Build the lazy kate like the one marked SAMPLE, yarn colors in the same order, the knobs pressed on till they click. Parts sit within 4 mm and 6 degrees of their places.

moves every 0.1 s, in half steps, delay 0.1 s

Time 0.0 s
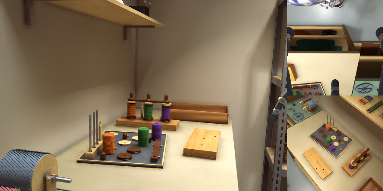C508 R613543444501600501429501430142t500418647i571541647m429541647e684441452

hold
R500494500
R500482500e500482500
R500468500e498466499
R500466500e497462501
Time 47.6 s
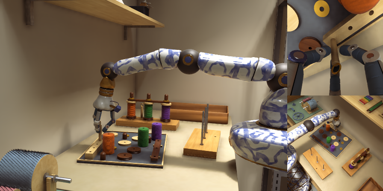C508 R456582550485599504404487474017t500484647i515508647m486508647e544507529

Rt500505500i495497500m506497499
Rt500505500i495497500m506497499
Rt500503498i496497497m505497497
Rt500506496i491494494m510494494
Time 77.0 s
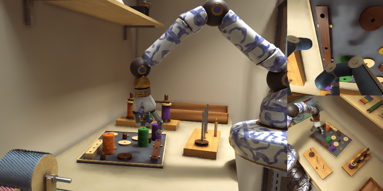C508 R504576522512597520418499557066t500450640i482490599m455526647e561464511

R471524485511464496500
R471522485511466494500
R471522485511466494500
R471524487510466493500
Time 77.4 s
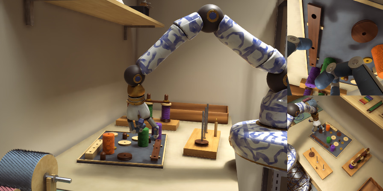C508 R498581519510595530406499534066t500450640i482490599m455526647e555470507

R471524485510466491500
R471524485511466490500
R470524485511466490500
R471522487511466490500
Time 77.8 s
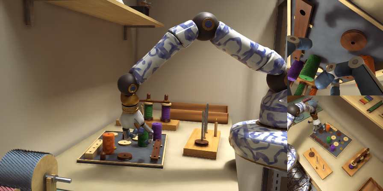C508 R492586516508592539401504510066t500450640i482490599m455526647e550478502

R471522485511468490500
R475520487511472490500
R479518489508476491500
R485512494507482494500
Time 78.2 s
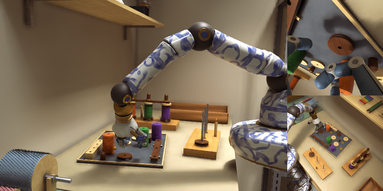C508 R486591513505588548402513488066t500450640i482490599m455526647e547486497

R491508496504490495500
hold
R498500499500498500500
hold
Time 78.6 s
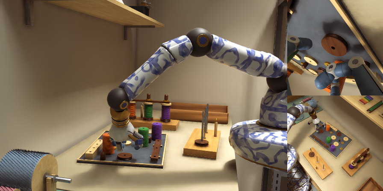C508 R484593512505586551404517480066t500450640i482490599m455526647e545490495

hold
R502512501
R502524501
R501534498501500498500
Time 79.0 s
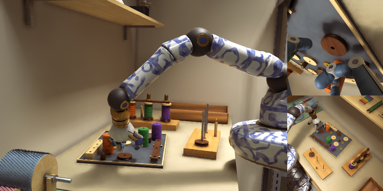C508 R484593512504586551404517479066t500450640i482490599m455526647e545490495

R501536498
R500530500
R500518500
R500508500
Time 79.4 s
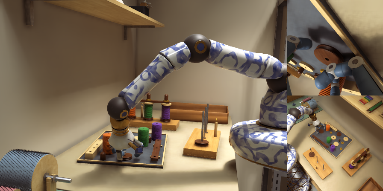C508 R484600512505586551404518479066t500450640i482490599m455526647e543496494

hold
R500500500
Rt500501499
Rt500497501m508495500
Rt500505500
Rt500512500m508495500
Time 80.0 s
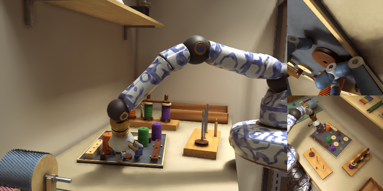C508 R484601512505586551404518479065t500450639i482490599m456526647e543497494

Rm507496500
R500502500m507496500
Rm507496500
Rm506497500
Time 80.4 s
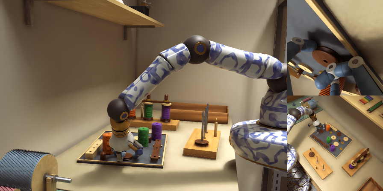C508 R484601512505586551404518479053t500458640i482490599m465520647e543496494

Rm507496499
Rm509495498
hold
Rm509495498
hold
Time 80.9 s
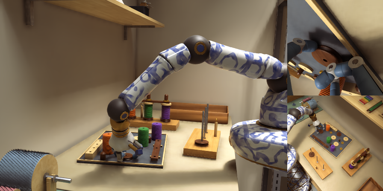C508 R484601512505585552404518479051t500458640i482490599m467519647e543496494

Rm509496498
R500500500
R500484500
R504462502e508470512
R516436509498502499500
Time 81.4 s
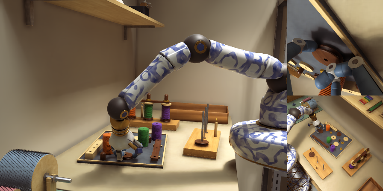C508 R484599512504586551404518479049t500459640i482490599m471520647e544495494

R530420522498504499500
R549420532497508501500
R563428541497514501500
R575440548497522501500
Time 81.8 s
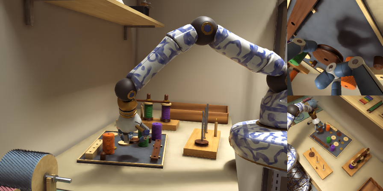C508 R491584517505587550403516482049t500459640i482490599m472520647e549481499

R581452555496528500500
R584462557496532500500
R585466559496532498500
R586466557498532499500
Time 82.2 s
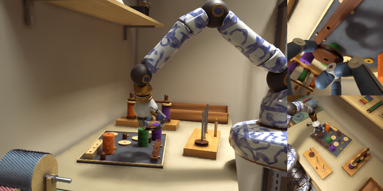C508 R508574528514588545401515501049t500459640i482490599m472520647e559465505

R588466558498534499500
R588466558499534497500
R585468559499534497500
R585468559499532497500
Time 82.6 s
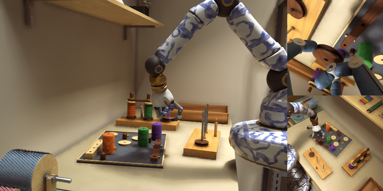C508 R529566541525589539405515526049t500459640i482490599m472520647e572453512

R585466559501532498500
R586466557502532496500
R586468557502532495500
R586468557504532495500
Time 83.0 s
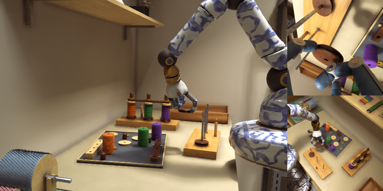C508 R545560552533588534412516544049t500459640i482490599m472520647e580448515

R583468556504532495500
R573472547504528495500
R561476540504522495500
R542484529503516497500
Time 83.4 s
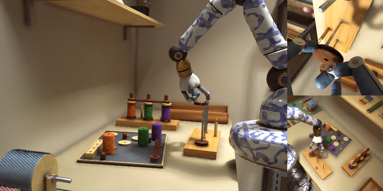C508 R562554562542586528424516562049t500459640i482490599m472520647e588444518

R529488519503510497500
R514494508
R505498502501502498500
hold
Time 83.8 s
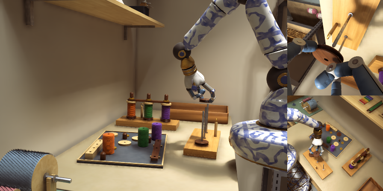C508 R567552566544585527428516567049t500459640i482490599m472520647e591443518

hold
R501510503
R502520505503500499500
R503524508
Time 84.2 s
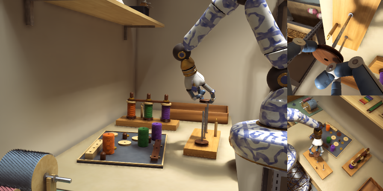C508 R567553566545585527428517568049t500459640i482490599m472520647e590443519

R502522505504500500500
R501518503
R500516500500500500500
R500512500
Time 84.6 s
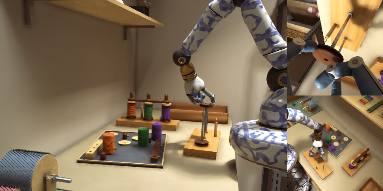C508 R568558567545584529428515568049t500459640i482490599m472520647e587445520

R500510500
R500506500
hold
hold
